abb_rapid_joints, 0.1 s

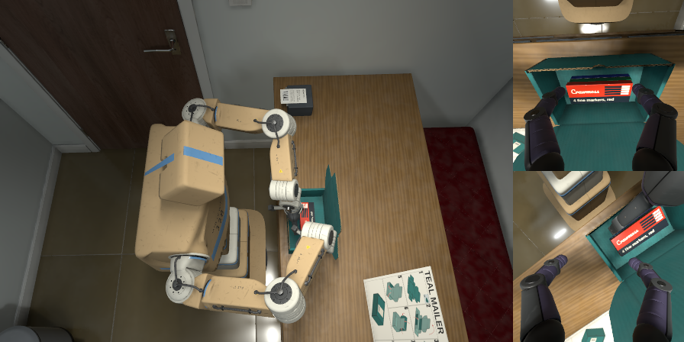R joints 114 14 -109 89 -70 32 114, 391 -117 162, -15 15 -98, 61 79 3, 96, tips 0 -57 146, 0 56 147. L joints 110 -12 -108 89 -70 11 102, 367 3 106, 14 1 -99, -2 100 1, 104, tips 0 61 146, 0 -60 147. Torso joints 456. Base. Camera 256 -403 1501, -2 39 -92, 100 0 -3
T_ROB_R: MoveAbsJ [114.1,14.0,-108.8,88.6,-70.5,32.0,113.9], vmax, fine, tool0;
T_ROB_R: g_MoveTo 95.6;
T_ROB_R: Set_thumb [0.0,-56.7,146.4];
T_ROB_R: Set_index [0.0,55.5,146.8];
T_ROB_L: MoveAbsJ [110.3,-12.0,-108.3,88.7,-70.3,10.6,101.8], vmax, fine, tool0;
T_ROB_L: g_MoveTo 104.3;
T_ROB_L: Set_thumb [0.0,60.9,146.5];
T_ROB_L: Set_index [0.0,-60.0,146.8];
Set_torso [455.6];
Set_base [0.0,0.0,0.0];

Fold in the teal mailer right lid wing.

T_ROB_R: MoveAbsJ [113.3,19.7,-107.9,88.3,-71.1,35.2,114.8], vmax, fine, tool0;
T_ROB_R: g_MoveTo 82.9;
T_ROB_R: Set_thumb [0.0,-50.7,146.4];
T_ROB_R: Set_index [0.0,45.5,146.8];
T_ROB_L: MoveAbsJ [110.3,-11.6,-108.1,89.2,-70.2,10.3,101.9], vmax, fine, tool0;
T_ROB_L: g_MoveTo 104.9;
T_ROB_L: Set_thumb [0.0,61.1,146.4];
T_ROB_L: Set_index [0.0,-60.4,146.8];
Set_base [0.1,0.0,0.0];
